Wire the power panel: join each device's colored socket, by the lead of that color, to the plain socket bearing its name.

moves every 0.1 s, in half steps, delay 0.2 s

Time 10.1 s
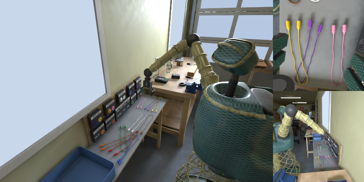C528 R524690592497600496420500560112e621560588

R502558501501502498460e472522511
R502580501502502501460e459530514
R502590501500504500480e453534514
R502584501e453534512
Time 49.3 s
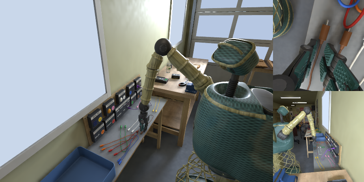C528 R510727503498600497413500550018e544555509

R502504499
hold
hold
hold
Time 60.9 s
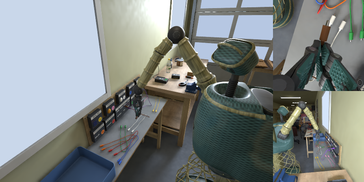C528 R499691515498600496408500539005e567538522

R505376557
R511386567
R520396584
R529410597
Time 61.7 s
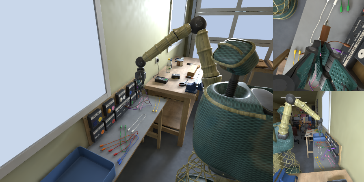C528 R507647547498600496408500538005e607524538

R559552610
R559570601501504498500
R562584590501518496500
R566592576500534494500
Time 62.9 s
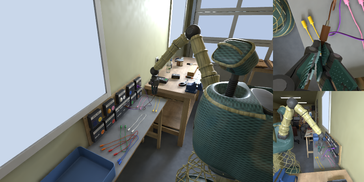C528 R544691595502599485459514590005e610540566

R491568541490562497500
R469558543490564499500
R434540542489562501500
R409524537489560503500
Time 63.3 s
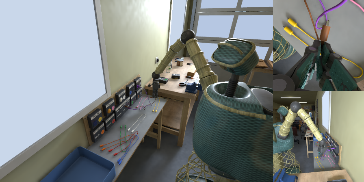C528 R545706604496597478505522597005e605550575

R399514534493552504500
R408512533495542505500e450538507
R433510525497524503500e462528504
R458506515499510502500
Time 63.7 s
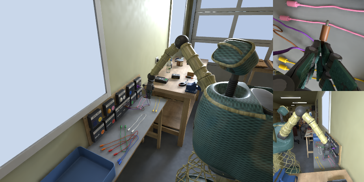C528 R527712612484595475543530585005e596561581

R482502505
hold
hold
hold
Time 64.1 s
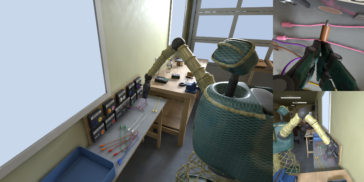C528 R519714615481595475549531581005e589566582

R500498500
hold
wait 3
R494498500500502500500
R489498503500504500500
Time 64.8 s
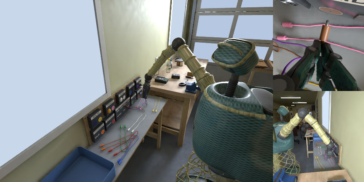C528 R519713615481595475549531582005e589566582

R486498505500504500500
R486500505
R488500505
R488498505
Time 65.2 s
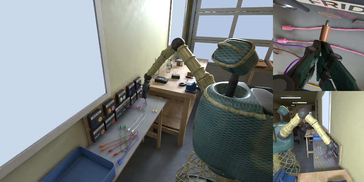C528 R517713616481595475550531581005e588566582

R488498505
R488498505
R486498506501500502500
R485498508503500505500
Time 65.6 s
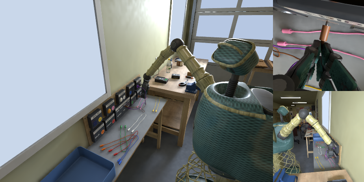C528 R515713617481595475551531580005e586568582

R483498508
R481498509504502507500
hold
hold
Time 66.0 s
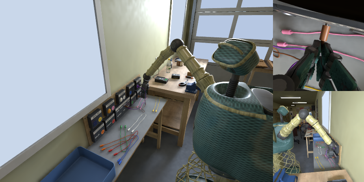C528 R514713618481595475550531581005e586568582

R495496503500500500500
R502496501499500498500
hold
R502498499
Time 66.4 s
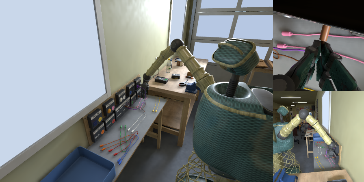C528 R514713618480595475550531581005e586568583

hold
hold
R500498500500500500510
hold
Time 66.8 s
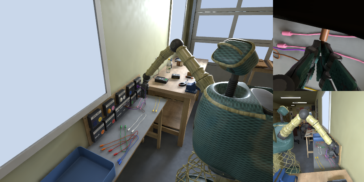C528 R514713618481595475550531581005e586568583

R498498499
R498498499
hold
hold
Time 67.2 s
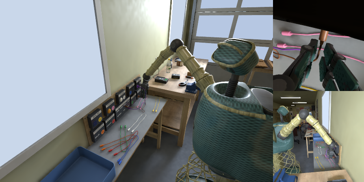C528 R514713618481595475550532580016e586568583

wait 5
R501500496
hold
R499498498
hold
hold
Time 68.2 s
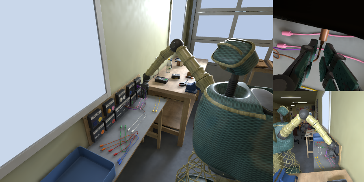C528 R514713618481595475550532580016e586568583

R511490497
R524478494
R547462486502496499500
R568452477503490497540
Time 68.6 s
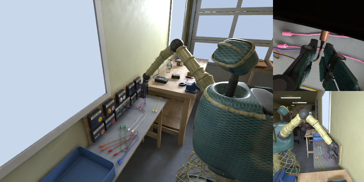C528 R514713618481595475550531580016e587568582

R590448467505484497500
R601450457505480497500
R601452443505478497500
R588456429507476496500
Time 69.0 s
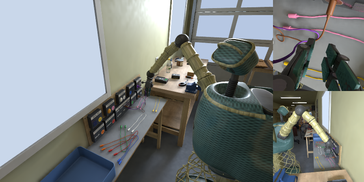C528 R528704613483596476545529584037e597557578

R553466413507472496500
R517476399507472496500
R478490399507472496500
R450500401509470496500
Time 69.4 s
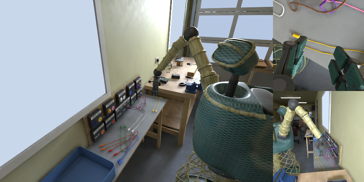C528 R546695599489597479530524592056e609543568

R433506405509468498500
R428508408509470498500e419494440
R425510411508470500500e419498438
R423512412508470500500
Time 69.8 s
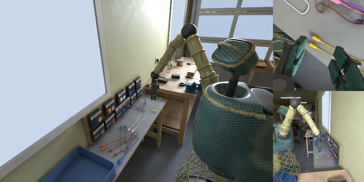C528 R537694578495599484510517598056e598537556

R418512413508470502500
R418512413508472502500
R418514415507474504500
R415514416507474504500
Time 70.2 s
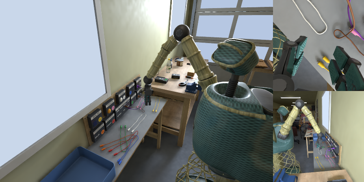C528 R521697559498599490488510599056e580538542

R415514416505476504500
R416514415505478504500
R416512413505480504500
R416512413505482505500
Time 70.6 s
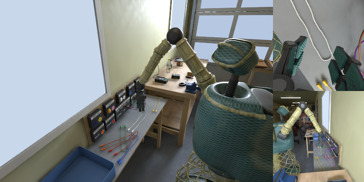C528 R502700541498600495469504595056e565541528

R417514411
R415514408499496502500
R418514407
R418514407
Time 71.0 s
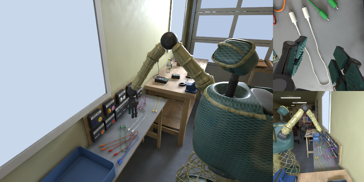C528 R484703522497600498458500591056e553546513

R418514405
R416514404e456540428
R416514404
R418514405
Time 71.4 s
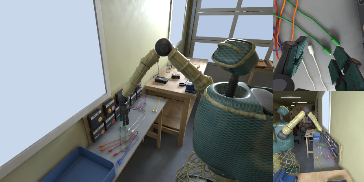C528 R467706502497600498457500590056e542554500

R420514407e462552448
R422518408e460558481
R429522418e460560501
R439524435e464558511
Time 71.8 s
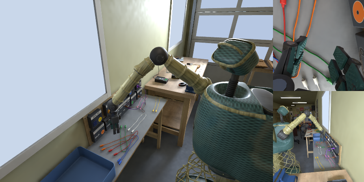C528 R449709481497600498457500590056e533565485

R460524458e473544507
R479520478e483528502
R494512492e492512498
Re498504499
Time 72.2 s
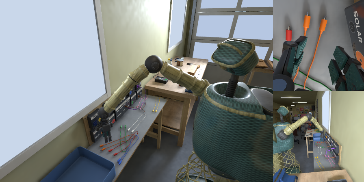C528 R436714467497600498457500590056e526577485

hold
hold
hold
hold
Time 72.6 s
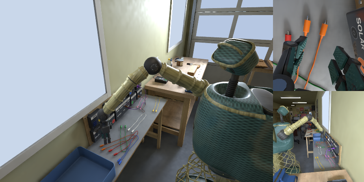C528 R435716466496600498457500590056e525578485

R499500502
hold
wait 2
R500516500500500500462
R499532498
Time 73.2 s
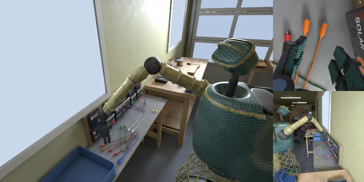C528 R435716466496600498457500590056e525578485

R499542498500498500500e485530510
R499538498e483530522
R498530499e487524517
R498522499e492518506
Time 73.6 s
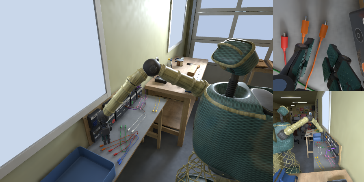C528 R435722465496600498457500590018e523582486

R499516498e496512501
R501510498
R500508500500500500482
hold
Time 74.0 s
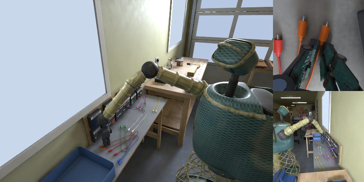C528 R435727465496600498456500590018e521587488

hold
hold
hold
hold
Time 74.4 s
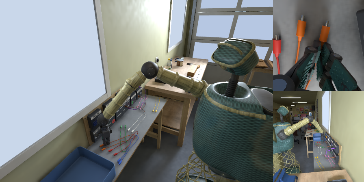C528 R434727466496600498457500590005e520587488

R503496497
R503482497
R504460493500498500500
R510442486500496500500
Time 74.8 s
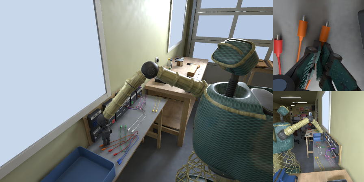C528 R435727465496600498456500590005e521587488

R522436473500494500500
R533438462500490500500
R540450451501488498500
R546464444501486498500
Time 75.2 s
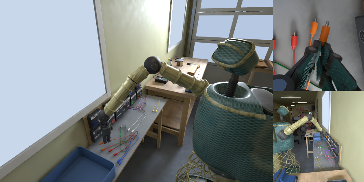C528 R438715461496600498453500588005e525578487

R548482440500484500500e519472484
R549496437500484500500e511484499
R548510439498484499500e504494495
R544522439498484499500e496506493
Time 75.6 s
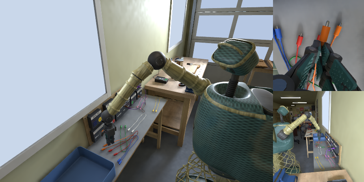C528 R448709449496600498444499583005e530569482

R533538441501486498500e485524494
R524552444501488498500e475540499
R511560461498490499500e471548507
R503558480498492501500e474544503
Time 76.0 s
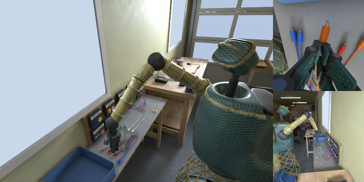C528 R456715436497600498435500576005e530570481

R502544492e480534505
R501526498500498500510e488522507
R500510500e494512507
R500504500e497504503
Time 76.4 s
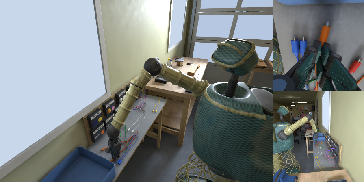C528 R457726432497600497432500573005e524579481

hold
hold
hold
hold
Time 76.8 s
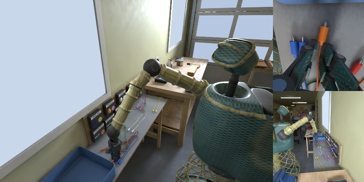C528 R457727432497600497431500573016e523581482

hold
R500486500500500500540
R501470504500502500500
R506446516500514500500
R514428531500528500500
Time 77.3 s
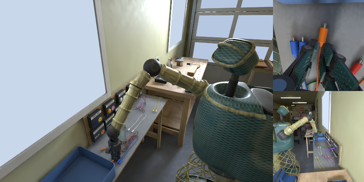C528 R457726432497600497431500573016e524580482

R522424548500546500500
R527434559500562500500
R526452563501568498500
R522466562502570499500e538452492
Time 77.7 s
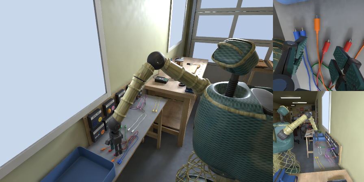C528 R460712438496600497447500585056e531568484

R516478561502570499500e530464488
R513484558501570498500e524474480
R507490556501570498500e519482476
R504494555502570499500e514488479
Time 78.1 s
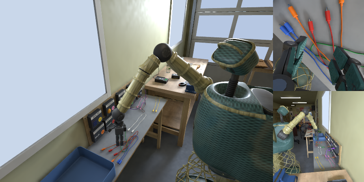C528 R464704451495600500496500600056e540556482

R499500556502570499500e504494499
R497500557500570500500e501498502
R494502560500572500500e499502498
R491504564502570499500e493506509
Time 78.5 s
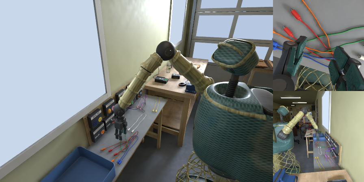C528 R465703463496600502547500588056e543553480

R485508569502570499500e488510513
R483514578500570500500
R484522587500570500500
R485528591502568501500
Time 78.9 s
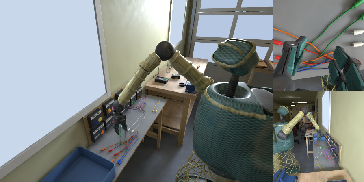C528 R463703477498600503585500552056e541554482

R486538587502558501500
R489544576502546501500
R494538550502528501500
R498526522
